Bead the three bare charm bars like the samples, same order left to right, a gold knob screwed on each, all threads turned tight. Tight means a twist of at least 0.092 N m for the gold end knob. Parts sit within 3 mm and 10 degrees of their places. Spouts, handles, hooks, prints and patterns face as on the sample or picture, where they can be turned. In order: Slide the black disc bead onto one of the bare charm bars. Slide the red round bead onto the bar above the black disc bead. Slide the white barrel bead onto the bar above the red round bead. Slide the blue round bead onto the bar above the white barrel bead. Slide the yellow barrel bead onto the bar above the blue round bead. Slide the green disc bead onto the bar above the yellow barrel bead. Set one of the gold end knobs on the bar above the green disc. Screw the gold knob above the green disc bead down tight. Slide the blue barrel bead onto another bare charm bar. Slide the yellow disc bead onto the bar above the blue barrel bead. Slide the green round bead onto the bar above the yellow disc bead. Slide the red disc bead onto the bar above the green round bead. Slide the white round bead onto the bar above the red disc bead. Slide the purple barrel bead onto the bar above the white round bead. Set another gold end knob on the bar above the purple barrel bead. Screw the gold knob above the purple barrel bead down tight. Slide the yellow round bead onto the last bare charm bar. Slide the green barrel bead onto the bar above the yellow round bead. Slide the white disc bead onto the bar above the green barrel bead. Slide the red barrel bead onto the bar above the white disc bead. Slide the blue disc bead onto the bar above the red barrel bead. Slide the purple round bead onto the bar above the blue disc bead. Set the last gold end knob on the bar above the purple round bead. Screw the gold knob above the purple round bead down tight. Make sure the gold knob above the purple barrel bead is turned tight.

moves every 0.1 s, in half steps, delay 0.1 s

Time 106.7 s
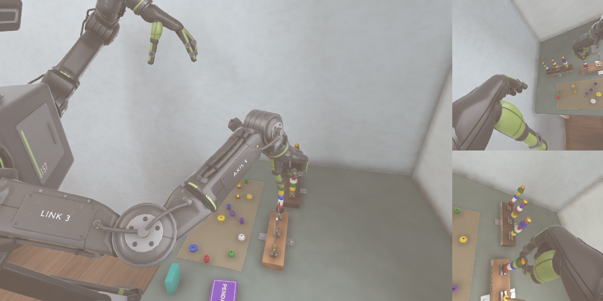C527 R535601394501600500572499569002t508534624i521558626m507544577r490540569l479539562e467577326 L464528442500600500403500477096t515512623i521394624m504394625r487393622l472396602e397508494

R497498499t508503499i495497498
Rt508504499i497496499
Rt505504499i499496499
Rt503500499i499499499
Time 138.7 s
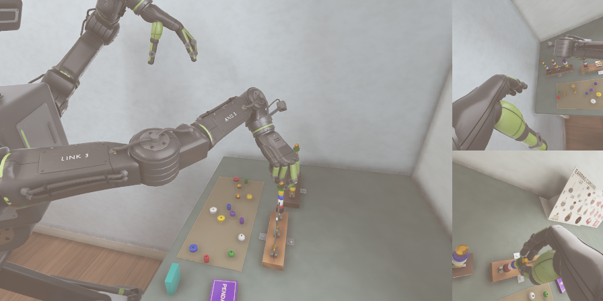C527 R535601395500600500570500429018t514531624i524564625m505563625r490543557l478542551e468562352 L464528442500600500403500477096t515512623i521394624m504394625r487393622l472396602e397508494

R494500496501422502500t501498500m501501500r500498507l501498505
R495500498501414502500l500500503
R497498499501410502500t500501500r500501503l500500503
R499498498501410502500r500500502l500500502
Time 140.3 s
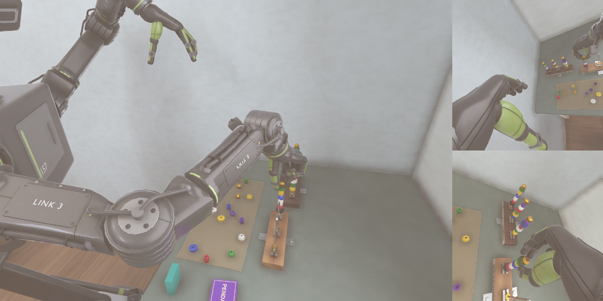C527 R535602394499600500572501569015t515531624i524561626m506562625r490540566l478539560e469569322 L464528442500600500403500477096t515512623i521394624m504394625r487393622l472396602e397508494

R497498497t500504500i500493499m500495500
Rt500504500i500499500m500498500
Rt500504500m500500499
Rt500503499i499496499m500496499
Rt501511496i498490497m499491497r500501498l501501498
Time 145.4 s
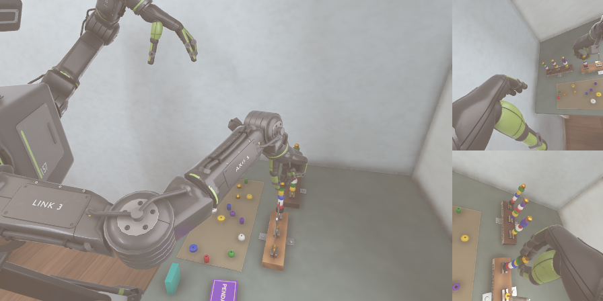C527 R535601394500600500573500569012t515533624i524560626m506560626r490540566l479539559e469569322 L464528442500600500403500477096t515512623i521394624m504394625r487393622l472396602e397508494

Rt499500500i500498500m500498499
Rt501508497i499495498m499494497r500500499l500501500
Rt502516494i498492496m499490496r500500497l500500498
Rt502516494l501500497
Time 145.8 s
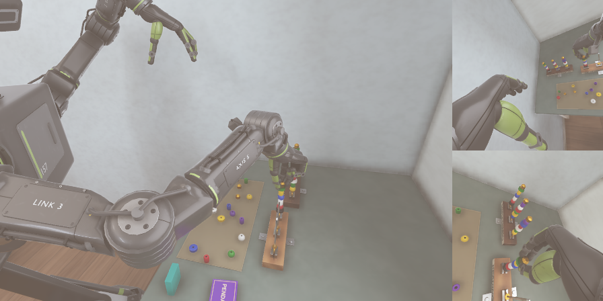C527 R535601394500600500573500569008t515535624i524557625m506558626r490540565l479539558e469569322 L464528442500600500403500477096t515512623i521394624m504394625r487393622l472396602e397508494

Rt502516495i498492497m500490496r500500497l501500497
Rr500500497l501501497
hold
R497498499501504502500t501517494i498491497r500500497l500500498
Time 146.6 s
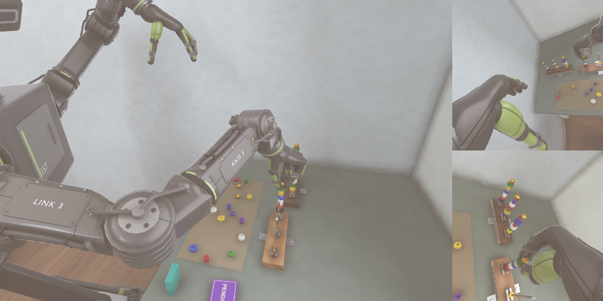C527 R535601394499600500589500546007t513535624i524556625m507558626r490541558l479540552e469569322 L464528442500600500403500477096t515512623i521394624m504394625r487393622l472396602e397508494

R497498497500532500500t504517494i498492497r500501499l500501499
Rl500501499
Rt506517494m499489495r500501499
Rt507519493i497492497m499488494r499501499
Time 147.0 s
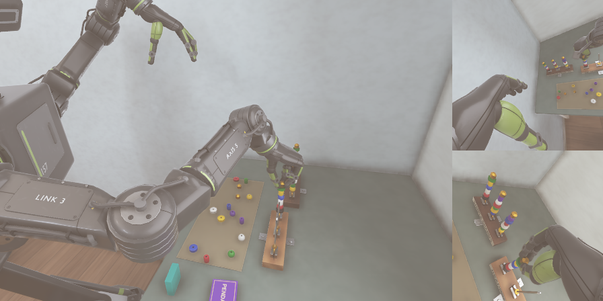C527 R535601394500600501594500533007t512535624i524556625m506558626r490542557l478541551e469567323 L464528442500600500403500477096t515512623i521394624m504394625r487393622l472396602e397508494

Rt507521492i497490496m499487494r499501499
Rt507522491
R499498496500502500500
R499498498498514501500r500501500
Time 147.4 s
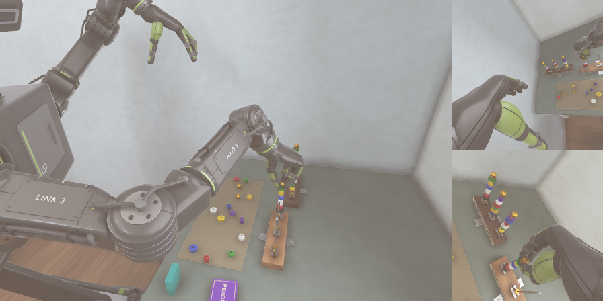C527 R535601394500600501594500533006t513536623i524556625m505557625r490542556l478541551e469567323 L464528442500600500403500477096t515512623i521394624m504394625r487393622l472396602e397508494

R499498498498528501500
R499498498501524502500
hold
R499498498500502500500t508522491i497488495m501490495
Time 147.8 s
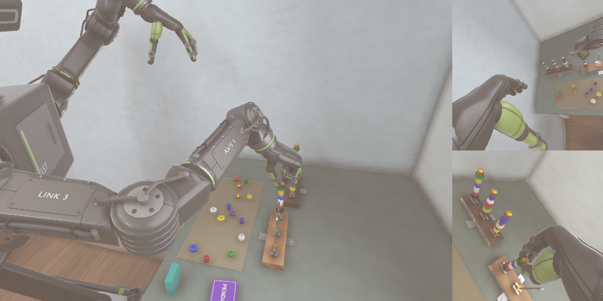C527 R535602394499600500598501519005t513536623i524556625m505556625r490543556l478541551e469567326 L464528442500600500403500477096t515512623i521394624m504394625r487393622l472396602e397508494

hold
hold
R498496501500514500500
R498496501500528500500
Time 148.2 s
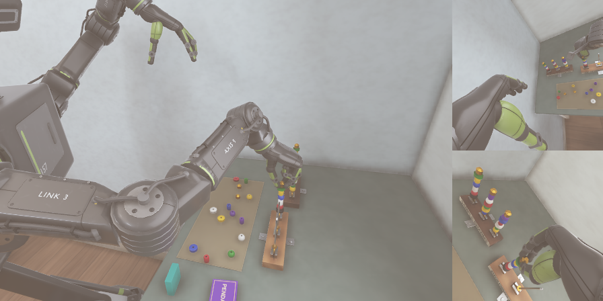C527 R535602394499600500599501515006t514536624i524557625m506556625r490543556l478541551e469567327 L464528442500600500403500477096t515512623i521394624m504394625r487393622l472396602e397508494

R498496501502524499500
hold
hold
R498496501500516500500
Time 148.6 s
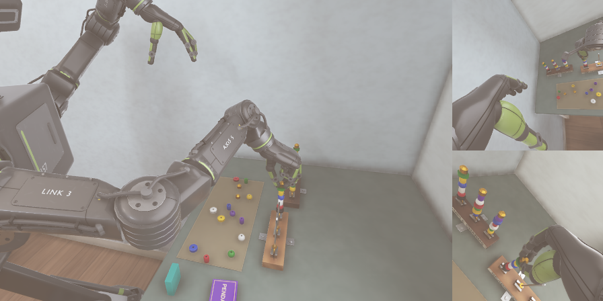C527 R535602394500600500600500505006t513536624i524556625m506557625r490543556l478541551e470567329 L464528442500600500403500477096t515512623i521394624m504394625r487393622l472396602e397508494

R498496501500530500500
R498496501500524500500
Rt509523491
hold
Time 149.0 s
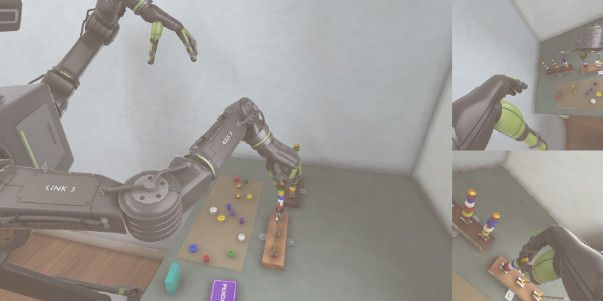C527 R535602394499600500599501490006t513536624i524556625m506557625r490543556l478541551e470566332 L464528442500600500403500477096t515512623i521394624m504394625r487393622l472396602e397508494

hold
R500496500500514500500
R500496500500526500500
R498496501500518500500
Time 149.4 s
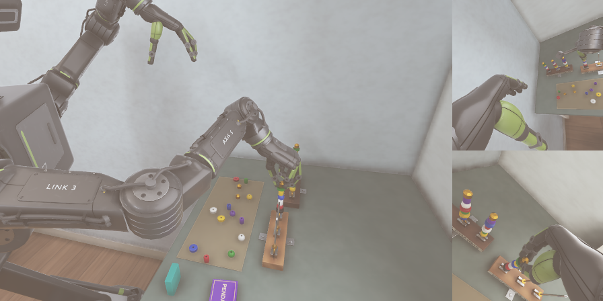C527 R535602394499600500598501481006t513535624i524556625m506557625r490543556l478541551e470566335 L464528442500600500403500477096t515512623i521394624m504394625r487393622l472396602e397508494

hold
hold
Rt510523490
R498496501500502500500
R498496501500510500500
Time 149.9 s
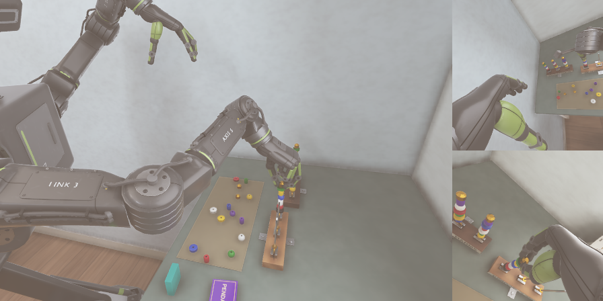C527 R535602394499600500598501478006t513535624i524556625m507558625r490543556l478541551e470566336 L464528442500600500403500477096t515512623i521394624m504394625r487393622l472396602e397508494

R500496500502514499500
R500496500502510499500
hold
R499498498500502500500
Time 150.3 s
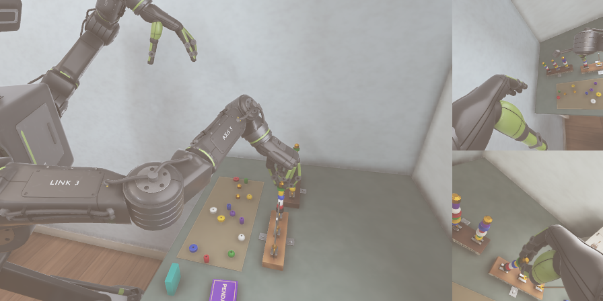C527 R535602394499600500596501471006t514535624i524556625m507558625r490543556l478541551e470566338 L464528442500600500403500477096t515512623i521394624m504394625r487393622l472396602e397508494

hold
Rt507518493i498491496m499491496
R500498500500498500500t503506498i499497499m500497499
R500498500500492500500t500499500i500501500m500501500
R497498499500486500500t500497500i500504500m500503500
R497498499500476500500t500496500i500506500m500505500
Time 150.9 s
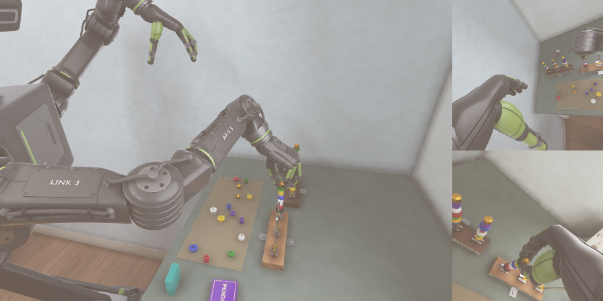C527 R535601395499600500597501475010t514533624i524556625m506559626r490543556l478541551e470566336 L464528442500600500403500477096t515512623i521394624m504394625r487393622l472396602e397508494

R497498499500452500500t501494500i500509500m500507499r500498503l500500503e501500457
R497498497500430500500t501496500r500499503l500499503
R498498494503420501500i500503500m500502500r500498507l501498506
R499500496503418501500r500500504l500499503
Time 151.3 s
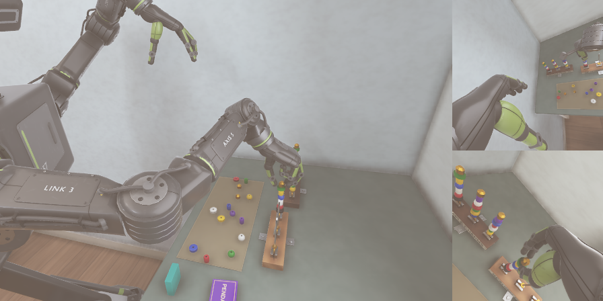C527 R535601395499600499599501516023t515528624i524565625m506566625r490542559l478541553e469567326 L464528442500600500403500477096t515512623i521394624m504394625r487393622l472396602e397508494

R499498498500418500500r500500504l500500502
R499498498500424500500t500500501r500500502l500500502
R499496498502452499500r500500502
R497498499r500500502
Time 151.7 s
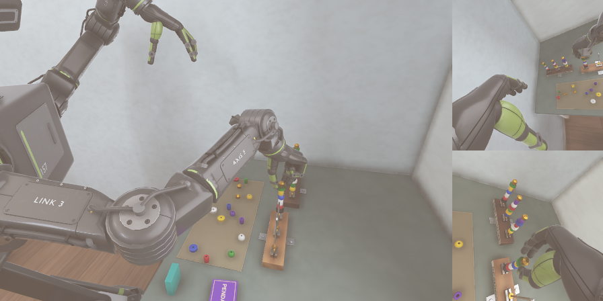C527 R535601394499600500575501566023t515528624i524565625m506565625r490541564l478540557e469568322 L464528442500600500403500477096t515512623i521394624m504394625r487393622l472396602e397508494

Rr500499501l501500501
Rr500499501l501500501
Rt500506500i500496500m500495500
R497498497
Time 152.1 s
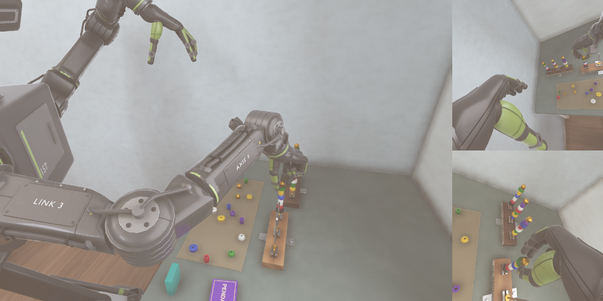C527 R535601394499600500573500569020t515529625i524564625m506564625r490540566l479539559e469568322 L464528442500600500403500477096t515512623i521394624m504394625r487393622l472396602e397508494

R494498496t500506500i500496500m500495500
Rt500506500i500496501m500495500
Rt500506500i500496501m500495500
Rt500501499i500495500m500499499
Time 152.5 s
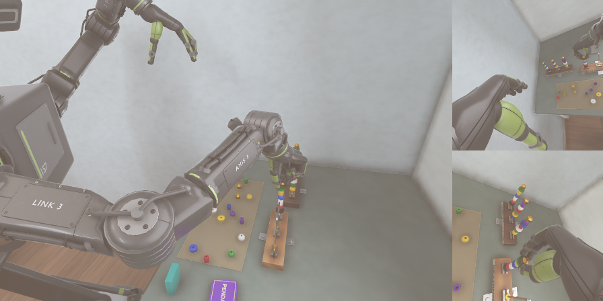C527 R535601394499600500573500569010t515534625i524559626m506560626r490540566l479539559e469569321 L464528442500600500403500477096t515512623i521394624m504394625r487393622l472396602e397508494

Ri500493499m500500499
Rt501509498i499496499m500495498
Rt502518495i498493497m499490497r500500498l500500499
Rt502522493i498492497m499489496r500500497l500500497
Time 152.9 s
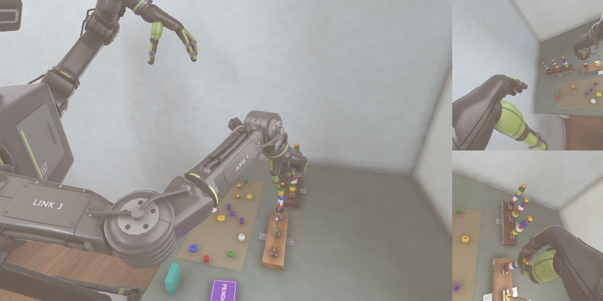C527 R535601394499600500573500568008t515535625i524556626m506560626r490540565l479540559e469569321 L464528442500600500403500477096t515512623i521394624m504394625r487393622l472396602e397508494

R497498497i498492497
Rt502520493r500500497l501501498
R499498498500504500500r500500497l501501498
R499498498500522500500l501501498
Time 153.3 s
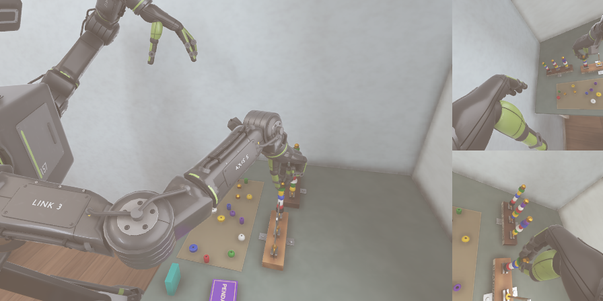C527 R534601394500600500574500568007t515536625i524556626m506560626r490540562l479540555e469569321 L464528442500600500403500477096t515512623i521394624m504394625r487393622l472396602e397508494

R499498498500544500500r500500497l500500498
R499498498500554500500e504490509
R499498498500552500500r500501497l500500498
R499498496500532500500t505520492i498492496m500488495l500501498
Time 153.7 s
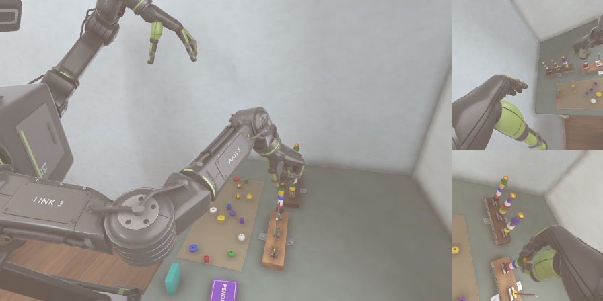C527 R534601394500600500592500538006t512537625i524555626m506560626r490540559l479540553e469567323 L463528442500600500403500477096t515512623i521394624m504394625r487393622l472396602e397508494

R500498496500512500500t506523491i498491496m500487494r500501498
Rt507525490i498490496m499485494r500501499l500501499
Rt508526489m499485493
R500498496498502501500r500501499
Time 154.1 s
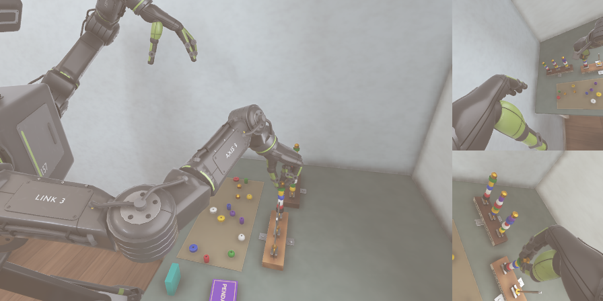C527 R534601395500600501594500533006t512537625i524554625m506560626r490542557l478542551e469567323 L464528442500600500403500477096t515512623i521394624m504394625r487393622l472396602e397508494

R500498496498516501500r499501499
R500498496500528500500
R500498494500522500500
hold
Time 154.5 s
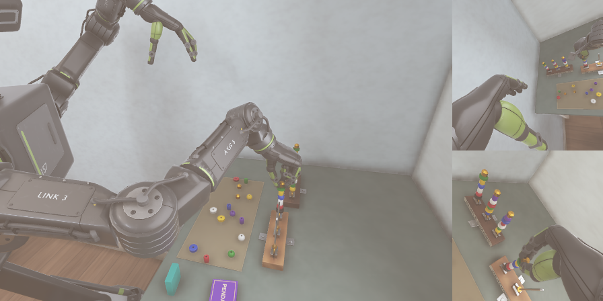C527 R534601395500600500598500520005t513537624i524554625m507560626r490542556l478542551e469567325 L464528442500600500403500477096t515512623i521394624m504394625r487393622l472396602e397508494

hold
hold
R500498494500514500500
R500498494500526500500
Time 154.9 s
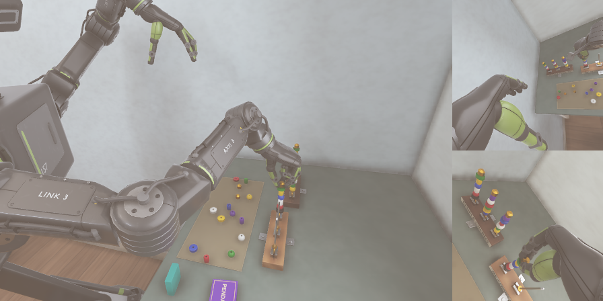C527 R534601395500600500599500516005t513537624i524554625m507561626r490542556l478542551e469567326 L464528442500600500403500477096t515512623i521394624m504394625r487393622l472396602e397508494

R502498493501520502500t509526489r500501500
hold
hold
hold
R499498496500500500500
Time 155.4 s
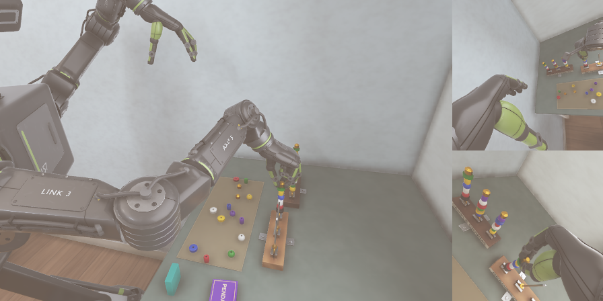C527 R534601395500600500600500507005t512537624i524554625m507561626r490543556l478542551e470567328 L463528442500600500403500477096t515512623i521394624m504394625r487393622l472396602e397508494

Rt510526489m498483492
hold
hold
R499498498500500500500t509526489m501485494
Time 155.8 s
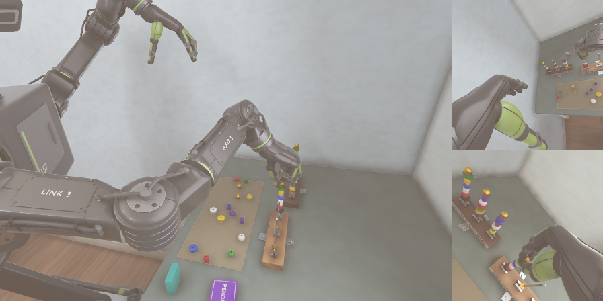C527 R534601395500600500600500507004t514537624i524554625m504559625r490543556l478542551e470567328 L464528442500600500403500477096t515512623i521394624m504394625r487393622l472396602e397508494

hold
Ri497489495m501487494
hold
R498498501
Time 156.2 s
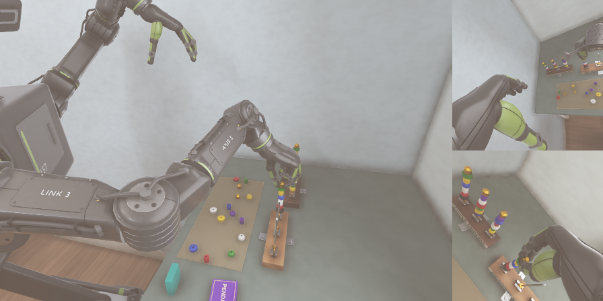C527 R534601394500600500600500507005t515537625i525555625m505559625r490543556l478542551e470567328 L464528442500600500403500477096t515512623i521394624m504394625r487393622l472396602e397508494

R499498498500500500500
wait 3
R499498496500496500500t504516494i497493497m500492496
R500498496501492502500t501503499i500499499m500499499
R500498496501486502500t500498500i500501500m500502500
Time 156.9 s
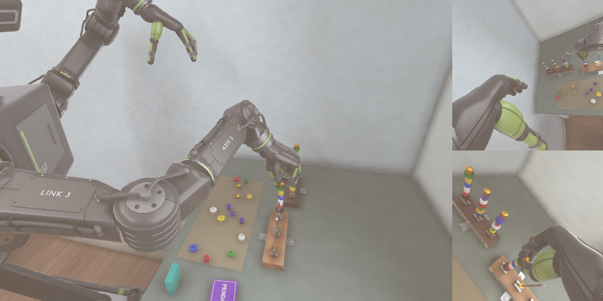C527 R534601394500600500599500511006t515537625i525555625m505559625r490543556l478542551e470567327 L464528442500600500403500477096t515512623i521394624m504394625r487393622l472396602e397508494

R500496496500478500500t500496500i500503500m500504500
R499498496500456500500t500492500i500508500m500508500r500499501l500499501
R499500496501436502500t500492500i500510500r500500503l500500503
R497498497501426502500t500495500i499508500m501502500r500498506l501498505
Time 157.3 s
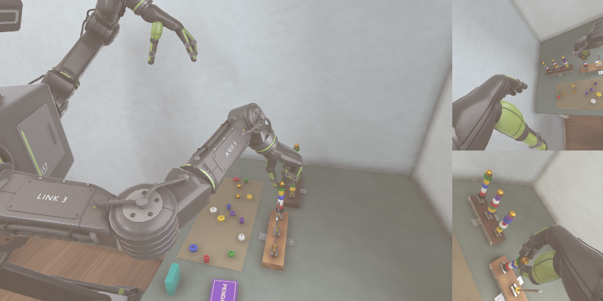C527 R535602394499600499591501541021t515529625i525563625m505566625r490542558l478541552e469568323 L464528442500600500403500477096t515512623i521394624m504394625r487393622l472396602e397508494

R497496497502430499500t500499499i499503500r500499503l500499503
R497496499502456499500t500501500i499499500r500497504l501498504
Rt500501500r500498503
R498498501r500499503l501499503
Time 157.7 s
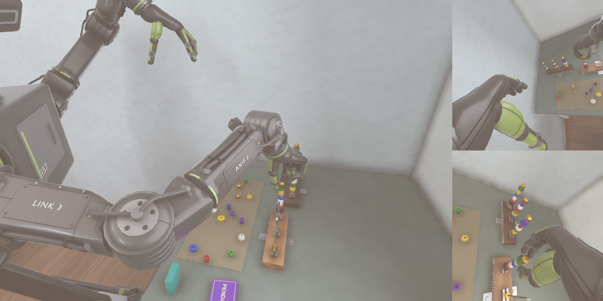C527 R535601394499600500572500569022t515528625i524565625m506565625r490539563l478539558e469569321 L464528442500600500403500477096t515512623i521394624m504394625r487393622l472396602e397508494

Rr500500502
Rt500505500i500495500m500495500r500501502
Rl500500501
R498500501t500505500i500495500m500495500
Rt500505500i500495500m500495500
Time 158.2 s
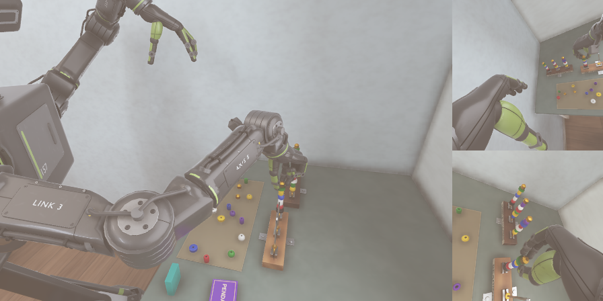C527 R535601394499600500573500569014t515532625i524561625m506561625r490540566l479539559e469569322 L464528442500600500403500477096t515512623i521394624m504394625r487393622l472396602e397508494

Rt500505500i500495500m500495500
Rt499500500i500495500m500501500
R497498499t500506498i499498499m500497498
Rt501515494i498494497m500492496r500500498l501501498
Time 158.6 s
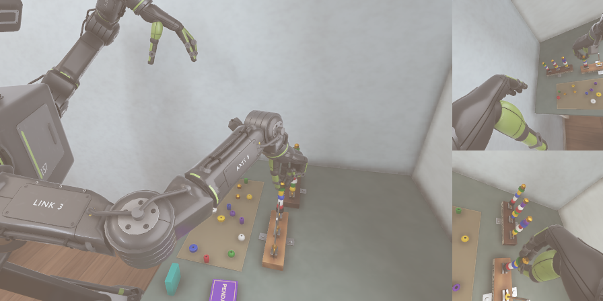C527 R535602394499600500573501569009t515535625i524557626m506560626r490540566l478539560e469569322 L464528442500600500403500477096t515512623i521394624m504394625r487393622l472396602e397508494

Rt502519493i498493497m499490496r500500497
Rr500500497l501500497
Rt501517494r500500497l501500497
Rr500500497
R497496499499504498500r500500497l500500498
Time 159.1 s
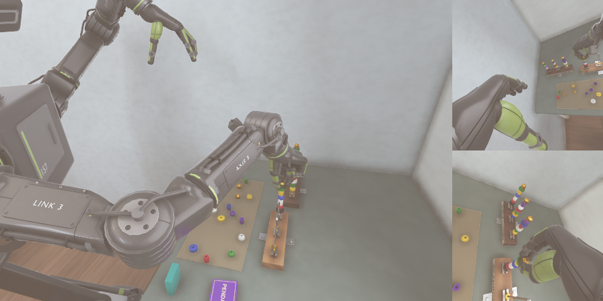C527 R535602394499600500573500569007t515536624i524557625m505559626r490540562l479539556e469569322 L464528442500600500403500477096t515512623i521394624m504394625r487393622l472396602e397508494

R497496499499522498500r500500497l500500498
R497496499500544500500
R499496498500554500500i498493497r500501497l500501498e504488511
R499496498500552500500
